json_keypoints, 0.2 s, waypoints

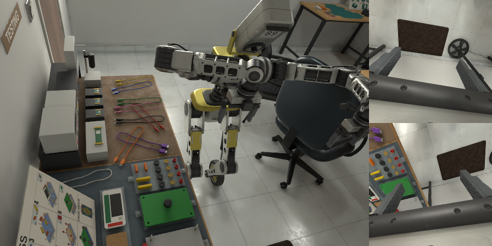R 377 -143 313, 0 0 -100, 0 100 0, 110. L 479 323 247, 0 0 -100, 0 100 0, 110. Base. Camera 972 -564 902, -68 26 -69, 21 96 15
{"right": {"points": [377.5, -142.4, 433.2, 377.3, -207.5, 313.2, 377.3, -77.5, 313.1]}, "left": {"points": [478.9, 323.5, 366.7, 478.9, 388.4, 246.7, 478.9, 258.4, 246.8]}, "base": [0.0, 0.0, 0.000]}

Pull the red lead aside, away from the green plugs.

{"right": {"points": [377.2, -142.7, 433.4, 377.2, -207.7, 313.4, 377.1, -77.7, 313.4]}, "left": {"points": [479.4, 322.9, 366.8, 479.3, 387.9, 246.8, 479.3, 257.9, 246.8]}, "base": [0.6, -0.1, -0.003]}
